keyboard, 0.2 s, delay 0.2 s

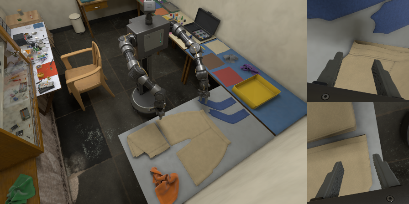R 59 1160 641, 2 100 0, -46 1 89, 51. L 489 1161 805, 18 93 -32, 49 -37 -79, 51. Base. Camera 2038, 1 83 56, 100 -1 0

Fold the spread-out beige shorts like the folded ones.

-
